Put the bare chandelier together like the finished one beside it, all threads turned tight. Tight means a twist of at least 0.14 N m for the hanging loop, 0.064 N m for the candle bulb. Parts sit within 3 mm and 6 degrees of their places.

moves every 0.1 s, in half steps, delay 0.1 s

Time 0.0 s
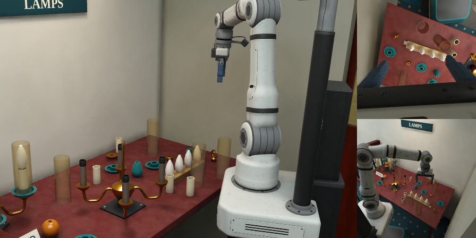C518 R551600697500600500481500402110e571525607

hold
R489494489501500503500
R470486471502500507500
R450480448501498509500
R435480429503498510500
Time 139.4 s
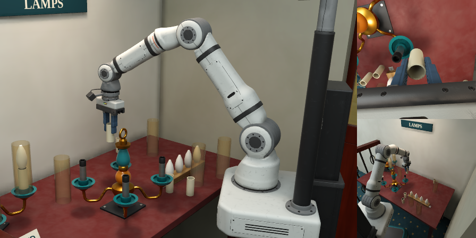C518 R445645652499600500424499565030e520544616

R537504476
R518510488
hold
hold
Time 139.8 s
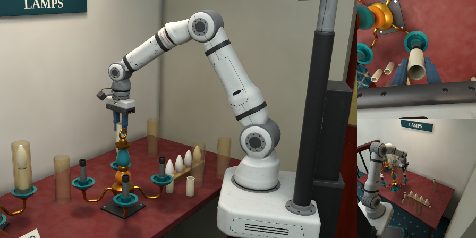C518 R453644646500600500424500565030e527539612

hold
R500512500
R502522501
R502528501
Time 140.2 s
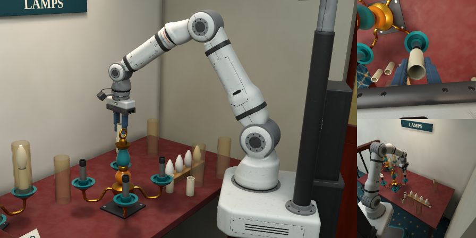C518 R454646646500600500424500565030e526539613

R499530502
R500542500
R500556500
R500560500
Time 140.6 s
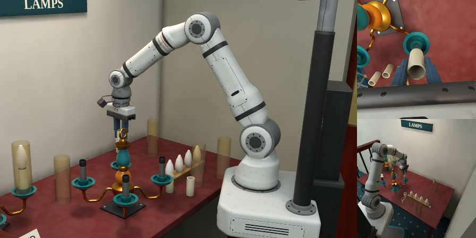C518 R454652646500600500424500565030e523541614

R500556500
R501544498
R501530498
R502514501
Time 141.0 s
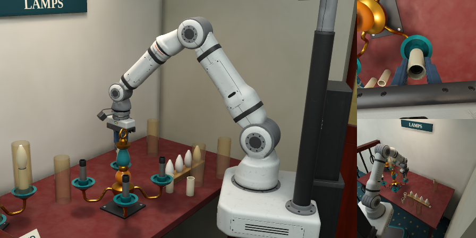C518 R454664646500600500424500565030e518545617

R502504501
hold
hold
R500500500
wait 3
R500500500500500500515
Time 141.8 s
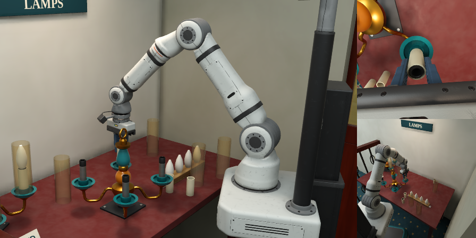C518 R454666646500600500424500565030e517546617

hold
hold
hold
R500490500
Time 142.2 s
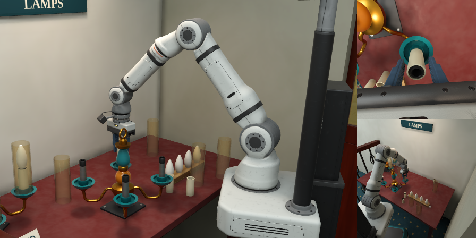C518 R454666646500600500424500565045e517546617

R502466501500498500500
R509444499500492500500
R522430500500482500500
R534436501500474500500
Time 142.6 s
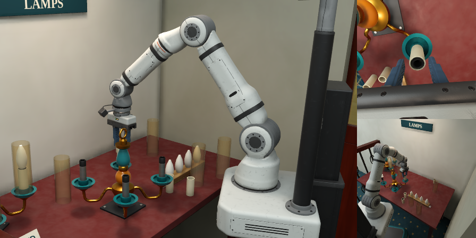C518 R455658646500600500422500562045e521543615

R549460502500468500500
R561490503500464500510
R566512502500462500500
R566526500501462498500
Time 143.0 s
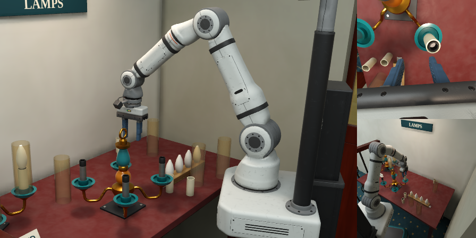C518 R466651647499600500409499541052e531537613

R568538501501462498500
R568548501500462500500
R569554504500462500500
R568558503500462500500
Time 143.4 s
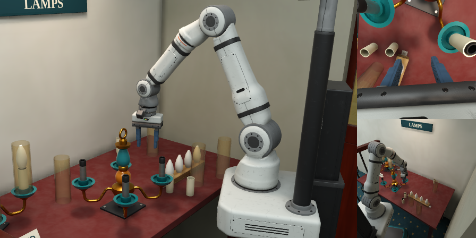C518 R482662648499600500400499510055e536535614

R568562501498462499500
R566566502501462498500
R562570501501462498500
R553568502500466500500
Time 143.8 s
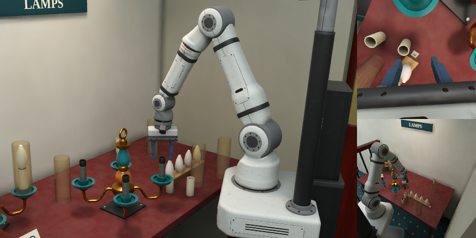C518 R495674648500600500401500485055e535536618

R538554502500472500500
R522536500500480500500
R509516499
hold
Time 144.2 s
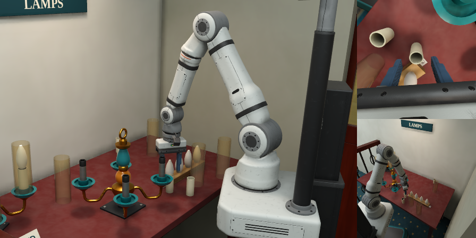C518 R502684648500600500406500467055e532540625

hold
hold
R498516499
R498534499
R500544500
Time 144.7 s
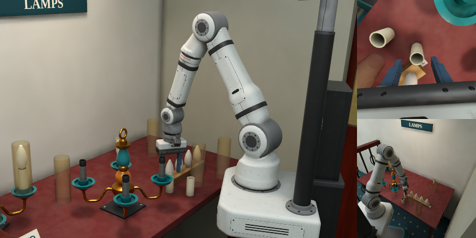C518 R502685648500600500406500467055e531541626

R500544500
R500536500
R500528500
hold
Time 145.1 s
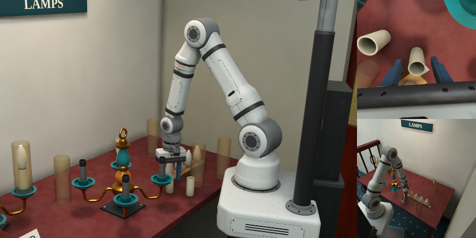C518 R502695648500600500406500467055e523548631

hold
R500500500
R500500500500500500471
hold
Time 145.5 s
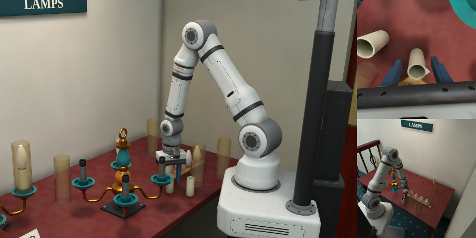C518 R502696648500600500406500467055e523549632

hold
hold
hold
hold
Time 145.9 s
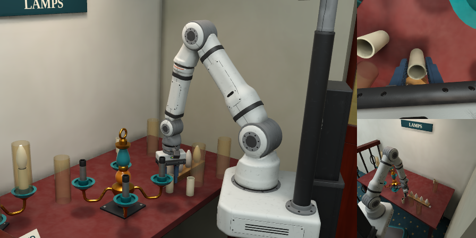C518 R502696648500600500406500467030e523549632

hold
R500500500500500500495
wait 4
R500480500
R500462500
R503450499
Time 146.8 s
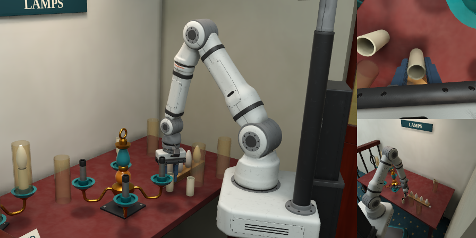C518 R502694648500600500406500467030e524548631

R501446498
R499432497
R498416493
R497404486
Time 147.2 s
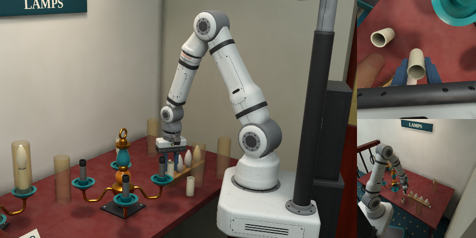C518 R502680648500600500406500467030e532540624

R494400476
R490402464
R489408453
R484416442
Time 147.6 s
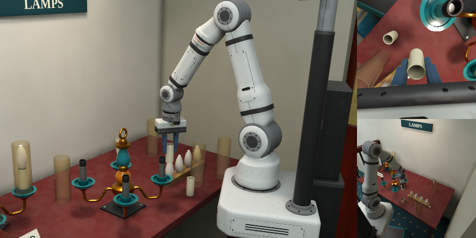C518 R500657640500600500405500467030e551528606

R481424433
R479440423
R478458418
R483482435
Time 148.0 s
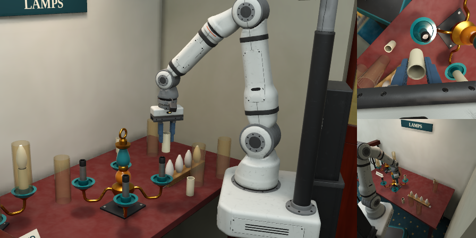C518 R496644624500600500406500467030e561525596

R486504458
R493510480
hold
hold
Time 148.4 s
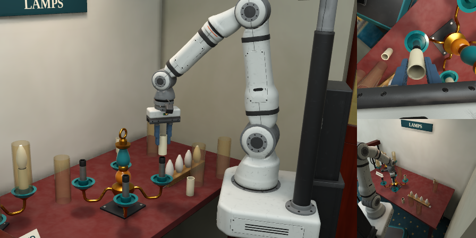C518 R494644618500600500405500467030e561525595

hold
R500512500
R501524498
R500528500
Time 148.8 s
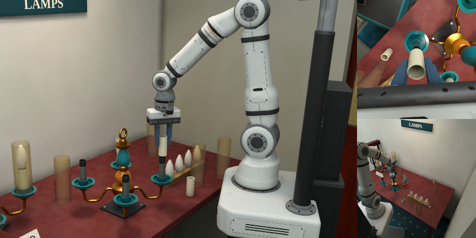C518 R494646618500600500405500467030e560525595

R500530500
R500542500
R500554500
R500560500
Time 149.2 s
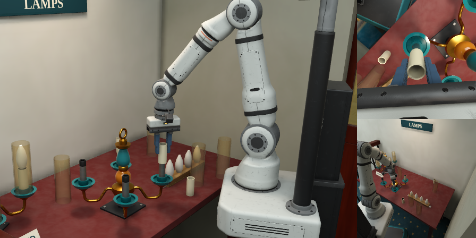C518 R494654618500600500405500467030e554526597

R500556500
R502544501
R502530501
R500516500
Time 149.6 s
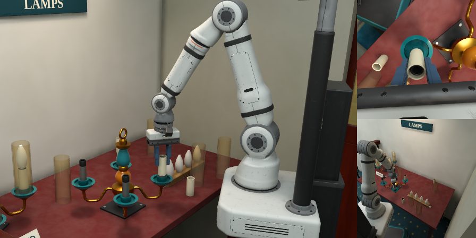C518 R494665618500600500406500467030e544529601

hold
hold
R500500500
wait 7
R500500500500500500515
hold
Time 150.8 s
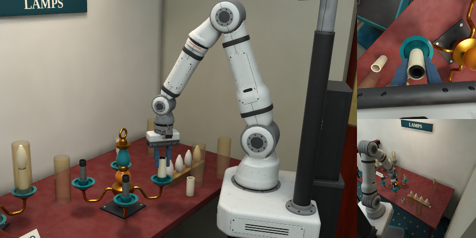C518 R494666618500600500405500467030e543530601

hold
hold
R499496502
R498486506502498501500
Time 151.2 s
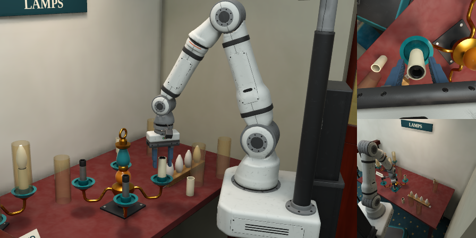C518 R494666618500600500405500467045e543530601

R493478517504496501500
R483480543506496502500
R472490571509494504510
R462498590509492504500
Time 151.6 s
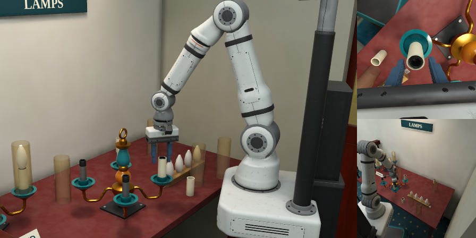C518 R493662623499600502406500465045e545529602

R459500598512492503500
R458502602512492503500
R458504602511492504500
R458506602509494506500
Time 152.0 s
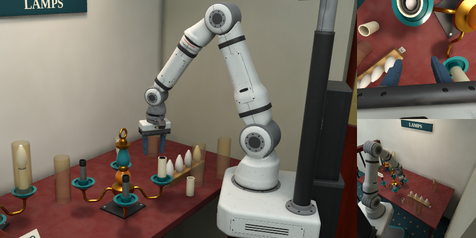C518 R483662646496599510409500459055e537534612

R458506602509494506500
R458508602511492504500
R458510602511492504500
R456510601511494504500
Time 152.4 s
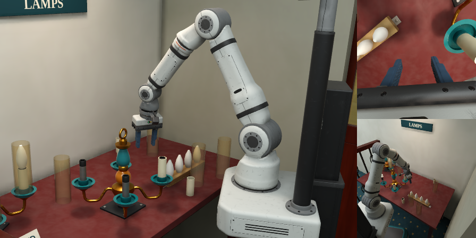C518 R475664665492599515411500455055e532538620

R456510601509494506500
R459510600509494506500
R459512600509492506500
R457512599510492506500
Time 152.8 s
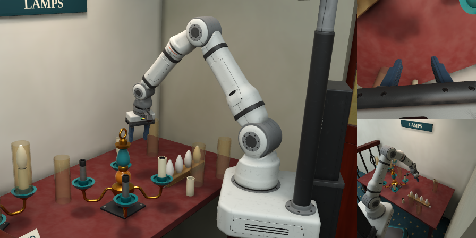C518 R464666689488597522413500450055e524549633

R457514599510494506500
R457514599510494506500
R457516599509494506500
R457518599509492506500
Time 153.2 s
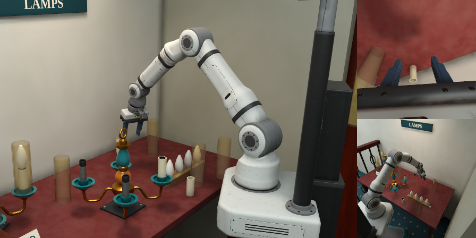C518 R455669710483595527416500446055e519561644

R459520598509492506500
R458522597510494506500
R458524597510494508500
R458530595510492508500
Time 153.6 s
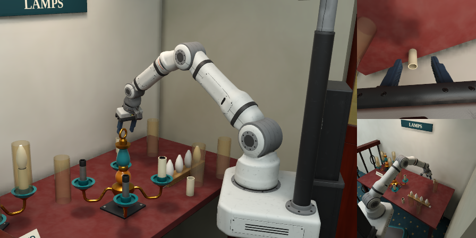C518 R447673729478593531419500442055e516572652

R462536586510492508500
R471540564509494506500
R480534539507494505500
R489520517
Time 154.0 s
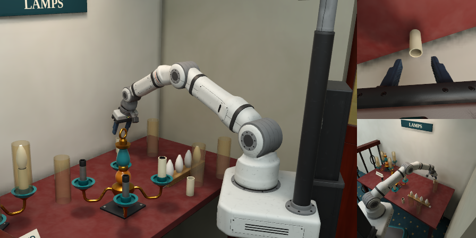C518 R439681747472589535422500438055e512592662

hold
hold
hold
R498514499
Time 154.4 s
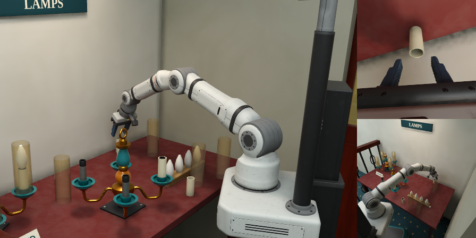C518 R438683749471588536423500437055e512596663

R498532499
R498544499
R500542500
R500534500
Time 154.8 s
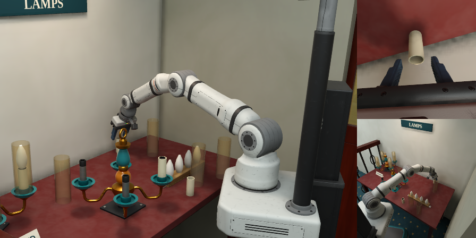C518 R438690749471589536423500437055e511601664

R501528498
R500516500
R500504500
hold
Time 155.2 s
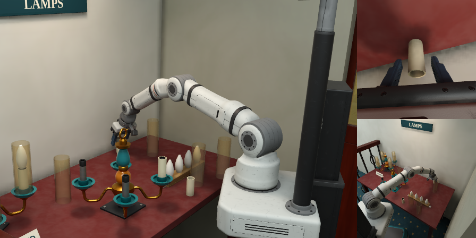C518 R438695749471588536423500437055e510603664

R500498500502500501471
hold
hold
hold
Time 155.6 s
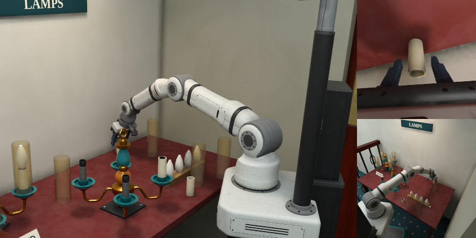C518 R438695749470588537423500437049e510603664

hold
hold
hold
hold
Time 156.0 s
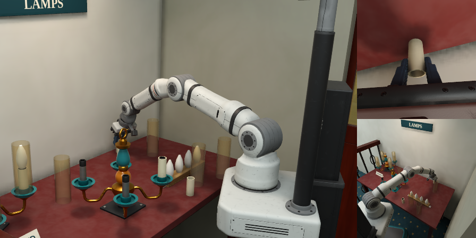C518 R438695749470588537423500437030e510603664

R501500498500500500495
hold
R500500500
hold
hold
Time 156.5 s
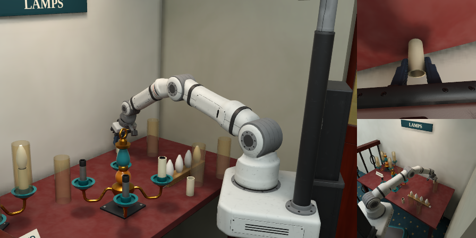C518 R437695749470588537423500437030e510603664

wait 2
R500480494
R500458483
R495440457500498500500
R492440432498496499500
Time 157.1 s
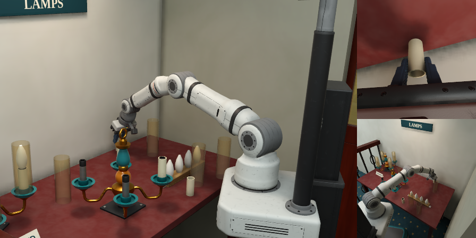C518 R437691747470588537423500437030e511598663

R490440416
R493444409500496500500
R492448406500496500500
R490452406
